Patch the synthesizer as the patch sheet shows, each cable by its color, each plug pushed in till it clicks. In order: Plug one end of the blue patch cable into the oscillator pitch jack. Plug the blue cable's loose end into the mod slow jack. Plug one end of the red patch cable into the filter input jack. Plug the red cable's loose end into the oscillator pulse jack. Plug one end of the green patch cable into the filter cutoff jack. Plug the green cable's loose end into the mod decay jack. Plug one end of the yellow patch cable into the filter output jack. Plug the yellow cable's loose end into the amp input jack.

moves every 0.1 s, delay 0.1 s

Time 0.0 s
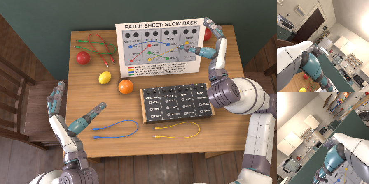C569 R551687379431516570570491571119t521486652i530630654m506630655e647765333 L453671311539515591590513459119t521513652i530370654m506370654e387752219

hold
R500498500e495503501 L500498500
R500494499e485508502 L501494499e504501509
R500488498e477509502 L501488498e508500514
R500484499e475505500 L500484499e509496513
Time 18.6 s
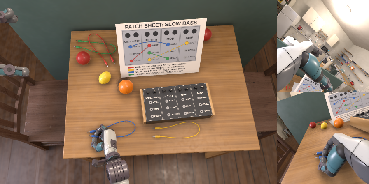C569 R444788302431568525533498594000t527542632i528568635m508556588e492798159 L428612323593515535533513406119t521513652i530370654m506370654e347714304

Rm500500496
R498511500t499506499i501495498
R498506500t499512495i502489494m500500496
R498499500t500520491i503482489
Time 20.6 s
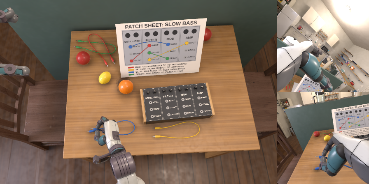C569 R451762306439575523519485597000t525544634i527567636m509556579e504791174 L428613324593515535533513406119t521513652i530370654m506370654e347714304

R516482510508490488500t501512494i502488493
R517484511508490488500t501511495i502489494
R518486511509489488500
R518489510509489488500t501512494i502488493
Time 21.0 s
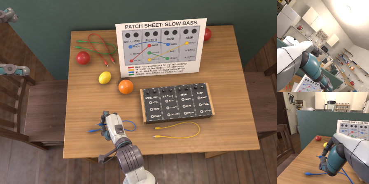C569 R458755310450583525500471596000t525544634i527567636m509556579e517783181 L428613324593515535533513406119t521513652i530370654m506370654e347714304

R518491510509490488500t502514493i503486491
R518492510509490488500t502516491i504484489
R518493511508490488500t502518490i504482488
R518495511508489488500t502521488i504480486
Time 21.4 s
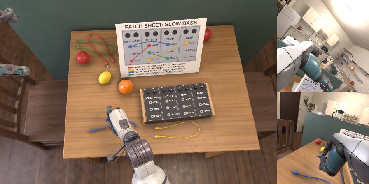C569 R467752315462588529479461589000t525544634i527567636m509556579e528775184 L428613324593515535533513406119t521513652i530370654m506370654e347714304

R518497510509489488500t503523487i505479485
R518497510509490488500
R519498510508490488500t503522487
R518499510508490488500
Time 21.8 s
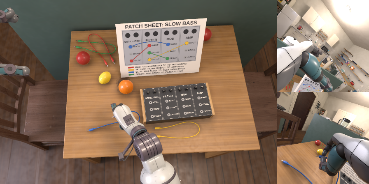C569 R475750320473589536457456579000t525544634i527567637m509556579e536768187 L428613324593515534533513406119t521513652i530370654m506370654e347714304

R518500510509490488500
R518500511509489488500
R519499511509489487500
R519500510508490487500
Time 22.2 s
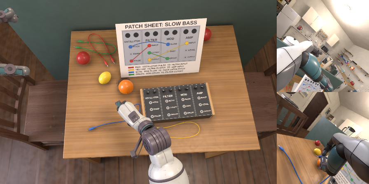C569 R483750325483588544437456564000t525544634i527567636m509556579e541761188 L428613324593515535533513406119t521513652i530370654m506370654e347714304

R519500510508490488500
R519501510508490488500
R520501511508490488500
R520501511508490488500
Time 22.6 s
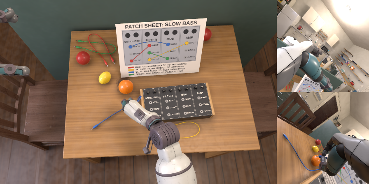C569 R491750330492584554421462548000t525544634i527567636m509556579e545756190 L428613324593515535533513406119t521513652i530370654m506370654e347714304

R521501511509490487500
R522501511509490487500
R522502511508489487500
R523502512508489487500
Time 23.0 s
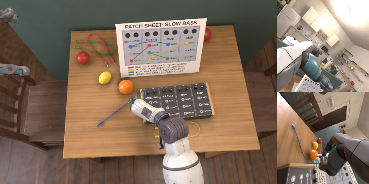C569 R501751335498577564409473530000t525544634i527567637m509556579e548752192 L428613324593515535533513406119t521513652i530370654m506370654e347714304

R523504513508490488500t503521488
R518511510507491489500
R513517507506493490500
R507522503504496494500
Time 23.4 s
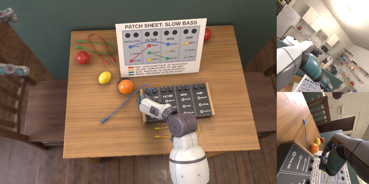C569 R509754340500569572402486514000t525544634i527567636m509556579e548749195 L428613324593515535533513406119t521513652i530370654m506370654e347714304

R503523501t502518490i504482488m500500499
R500515500t501514493i503486491m500501498
Rt501510495i503489493m500500498
Ri502489493m500500499
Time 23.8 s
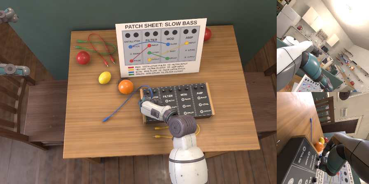C569 R511761341501567574401489511000t525544634i528567637m509557577e547752194 L428613324593515534533513406119t521513652i530370654m506370654e347714304

Rm500499501
hold
hold
hold
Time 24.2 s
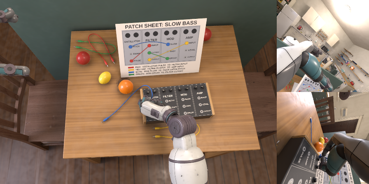C569 R511761341501567574401489511000t525544634i527567636m509556578e547752194 L428613324593515534533513406119t521513652i530370654m506370654e347714304

R500502501502500499500
R500505501504500497500
R499507502506500497500
R500506502507500497500
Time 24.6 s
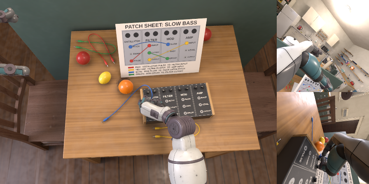C569 R511762341503564576401492511000t525544634i527567636m509556578e546753193 L428613324593515534533513406119t521513652i530370654m506370654e347714304

R499505502505500497500
R500503502504500498500
R500502501
hold
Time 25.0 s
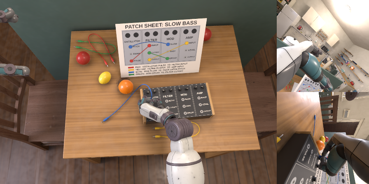C569 R511764343505559581401494510000t525544634i527567636m509556578e545756191 L428613324593515534533513406119t521513652i530370654m506370654e347714304

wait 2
R499501500
R499503500
R499504500
R500505498
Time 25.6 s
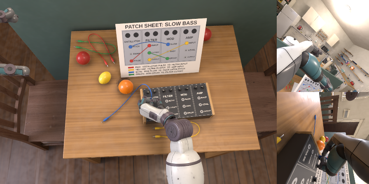C569 R511764343505559581401494510000t525544634i527567636m509556578e545756190 L428613324593515534533513406119t521513652i530370654m506370654e347714304

R500506496t502513494i503487492m500500501
R501508496t502515492i503485490
R501508497t503517491i504483489
R502510498t503519490i504481487
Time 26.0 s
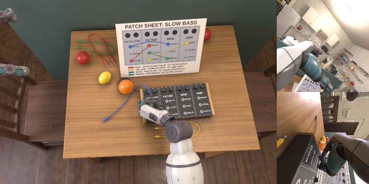C569 R511766341505558581401494510000t524544634i528567636m509556579e545757189 L428613324593515534533513406119t521513652i530370654m506370654e347714304

R503511499t504521488i504479485
R502512499t504522487i505478484
R502513499
R502514499t505522488
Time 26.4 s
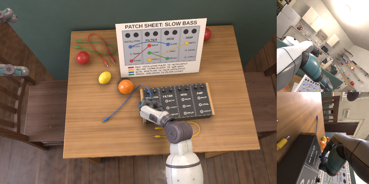C569 R511767341505558582401494510000t523544633i527568636m509556579e544758188 L428612323593515535533513406119t521513652i530370654m506370654e346714304

R502511499
hold
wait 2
R501508499
R501505500
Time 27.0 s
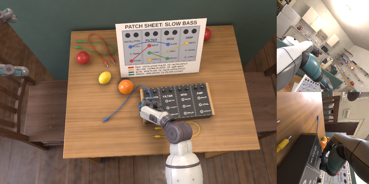C569 R511768341505558581401494510000t523544633i527568637m509556579e544758188 L428612323593515535533513406119t521513652i530370654m506370654e347714304

R500502500
R500499500
hold
Rt504520488i505479485
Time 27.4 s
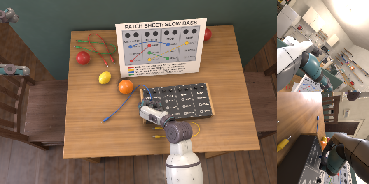C569 R511768341505558581401494510000t523544633i527568637m509556579e544758188 L428613324593515534533513406119t521513652i530370654m506370654e347714304

R500499499t503518490i504481487m500500499
Rt502514492i503485490m500501498
Rt502509495i502490494
Rt500503499i500496498m500500501
R500500499t499500500i499500500
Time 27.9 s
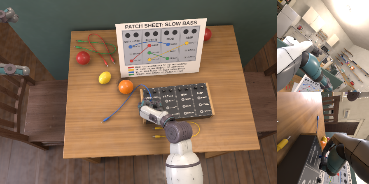C569 R511768341505558581401494510000t524544633i528568637m509557577e544758188 L428613324593515534533513406119t521513652i530370654m506370654e347714304

Rt500499500i500501500
R501501500i500501500
Rt500498500i500501500
Rt500497500i500503500
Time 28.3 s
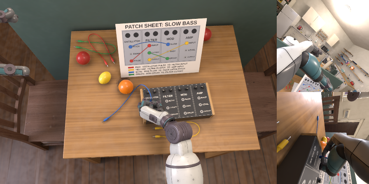C569 R511768341505558581401494510000t524543634i527569637m509556579e544758188 L428612324593515534533513406119t521513652i530370654m506370654e347714304

Rt500494500i499509499m500499504
R500500499t500492500i498513498m500498509
R498498493i499509499m500498509
R498494486t501497500m500500508
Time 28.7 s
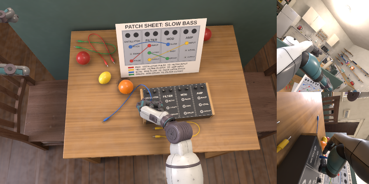C569 R511768341505559581401494510011t523536634i526580635m509554585e544758188 L428613324593515534533513406119t521513652i530370654m506370654e347714304

R498488481t501500500i500499500m500500505e511495484
R497480479t500501500i500499500m500501504
R498472480
R498467482
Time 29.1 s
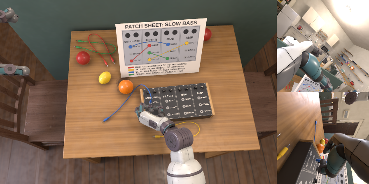C569 R510762332505558581401494511012t524535634i526581635m509554592e549756182 L428613324593515534533513406119t521513652i530370654m506370654e347714304

R498467486
R498472489
R499483493
hold
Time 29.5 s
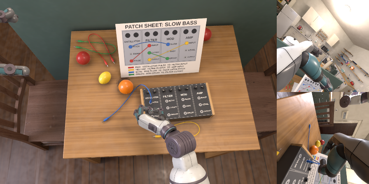C569 R509749326505558581401494511012t524535634i526581635m509555593e553752179 L428613324593515534533513406119t521513652i530370654m506370654e346714304

hold
hold
R489507500499500501500
R478513498498501502500
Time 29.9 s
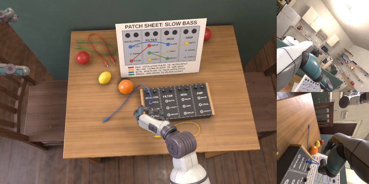C569 R509749326505559581401494510012t524535634i526581635m509555593e554752179 L428613324593515534533513406119t521513652i530370654m506370654e346714304

R476513499493503504500
R480509500488505506500
R483507500486506508500
R485508500485506509500
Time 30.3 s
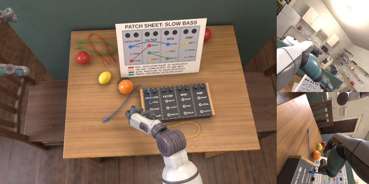C569 R499754325505569572402489517012t524535634i526581635m509555593e551754182 L428612324593515535533513406119t521513652i530370654m506370654e346714304

R485506501485506509500
R486506501485506508500
R486507501485506508500
R487506501485506508500
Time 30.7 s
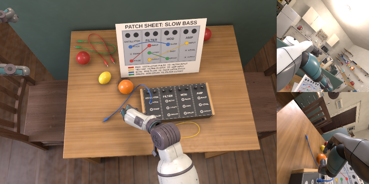C569 R493758325501584555406482529012t524535634i526581635m509555593e548753188 L428613324593515535533513406119t521513652i530370654m506370654e347714304

R487507501485506509500
R487507501485507509500
R488507502485507508500
R488506502485506508500
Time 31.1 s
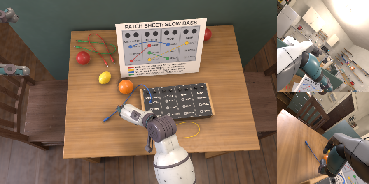C569 R487761324494594535412478543012t524535634i526581635m509555593e545753195 L428613324593515535533513406119t521513652i530370654m506370654e346714304

R488507501485506509500
R488507501485506509500
R489508501485506508500
R488508502485506508500
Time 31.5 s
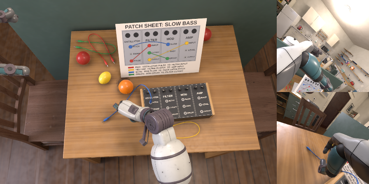C569 R481764324484598514419479555012t524535634i526581635m509555593e541752201 L428613324593515535533513406119t521513652i530370654m506370654e346714304

R488509501485506508500
R488509501485507508500e493500510
R488509501485507509500
R489510501486507509500
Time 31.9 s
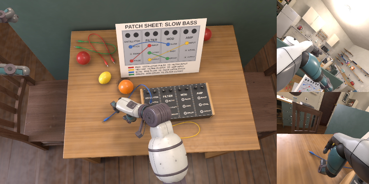C569 R476768323472596493428484567012t524535634i526581635m509555593e537752207 L428613324593515535533513406119t521513652i530370654m506370654e347714304

R488510501486506508500
R487511501485506508500
R487512501485506508500
R487513500486506508500
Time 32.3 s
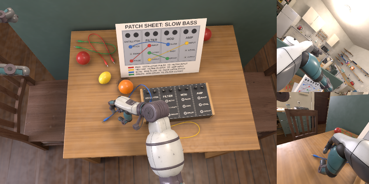C569 R470772323459588476436491576012t524535634i526581635m509555593e533754210 L428613324593515535533513406119t521513652i530370654m506370654e347714304

R488514500487506508500
R488515500489505507500
R488518499493503503500
R489519499
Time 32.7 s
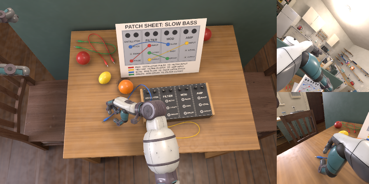C569 R464778322448578464443499582012t524535634i526581635m509555593e527757212 L428613324593515535533513406119t521513652i530370654m506370654e347714304

R493513499
hold
hold
R492507501
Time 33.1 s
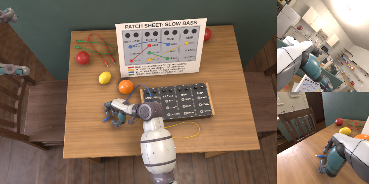C569 R462782322448577464443500582012t524535634i526581635m509555593e525759212 L428613324593515534533513406119t521513652i530370654m506370654e347714304

R484514502500500501500
R486517502
R494515501
R498509500
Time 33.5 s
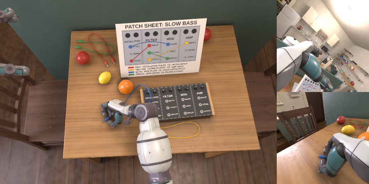C569 R457788323448577463443500582012t525535633i526581635m509555593e522761212 L428613324593515535533513406119t521513652i530370654m506370654e347714304

Rt499501500
hold
hold
Rt499502501i500497501
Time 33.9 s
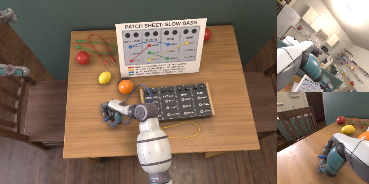C569 R457788323448577464443500582012t525535633i526580635m509555593e522762213 L428612323593515534533513406119t521513652i530370654m506370654e347714304

Rt498504501i500496501
Ri500495500
R499507499500500500500t498503500i500495500
Ri500495500
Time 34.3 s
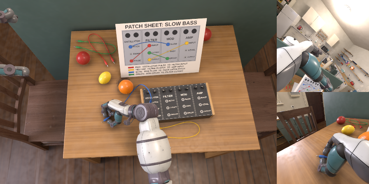C569 R457788323448577464443500582007t526538633i526576635m509555593e522762213 L428612323593515534533513406119t521513652i530370654m506370654e347714304

Rt498502500i500496500
Rt498503500i500496500
Rt498504501i500496501
Ri500496501
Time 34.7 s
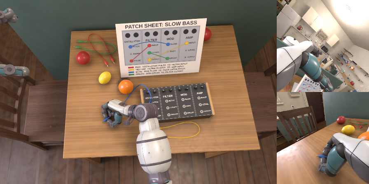C569 R457788323448577464443499582003t526540633i527571635m509555593e522762212 L428612323593515534533513406119t521513652i530370654m506370654e347714304

Rt498504501i501496501
Rt498504500i501495500
Rt498501500i500499500
Rt498503499i500497498m500500498
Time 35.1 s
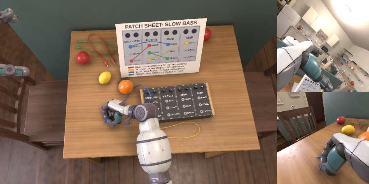C569 R457788323448577464443499582000t527542633i528567636m509555593e522762212 L428612323593515534533513406119t521513652i530370654m506370654e347714304

Rt498505498i500496497m500499496
hold
Rm500500496
Rm500500496
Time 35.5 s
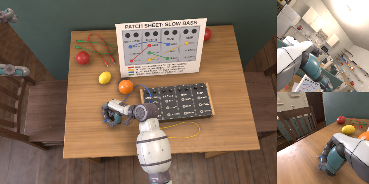C569 R457788323448577464443500582000t527542633i528567635m509554589e522762212 L428612323593515534533513406119t521513652i530370654m506370654e347714304

hold
Rm500500496
R500503500t499510496i502491496m500500496
R500497500t500517492i503485491e504497499
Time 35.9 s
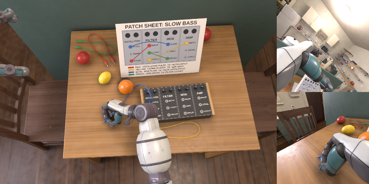C569 R457788323448577464443500582000t527542633i528567635m509554584e522762212 L428612323593515534533513406119t521513652i530370654m506370654e347714304

R500490500t501523488i504480487m500501497
R500483500t501521489i503481487
R500480500t501517492i503484490m500501497
R500479500t500513493i502487492m500500497
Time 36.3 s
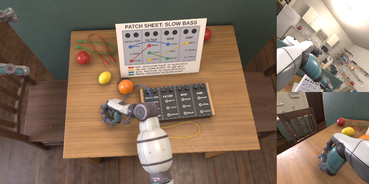C569 R457783323448577464443500582000t526543633i528567636m509555580e523760213 L428613324593515534533513406119t521513652i530370654m506370654e347714304

R501485500t500510495i502489494m500501497
R501493500m500501499
hold
hold
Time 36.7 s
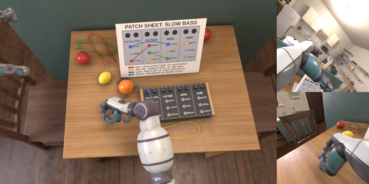C569 R457778323448577464443500582000t526543634i529567636m509556578e525758214 L428613324593515534533513406119t521513652i530370654m506370654e347714304

hold
R507488504
R515474507502499499500
R520463509507497497500t500512494i501488493m500499501
R521459508511496494500t500511495i501489494
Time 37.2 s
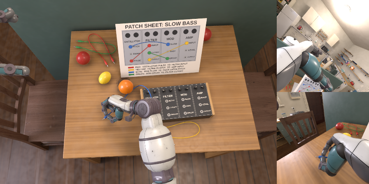C569 R460772324448578465443499582000t526543634i529567636m509556578e526756215 L428613324593515534533513406119t521513652i530370654m506370654e347714304

R521454508514495492500
R519453506515494492500
R517454504515494492500e517476505
R517455503514494492500
